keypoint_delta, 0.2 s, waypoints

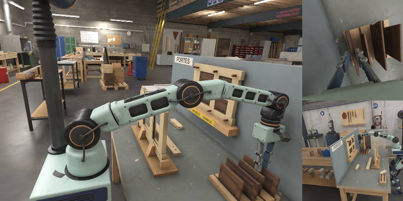R 483 451 603, 2 100 -6, -95 0 -31, 25. Base. Camera 564, 1 30 95, 100 -4 0

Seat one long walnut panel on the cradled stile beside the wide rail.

R500500500477500493524500508 B500500500
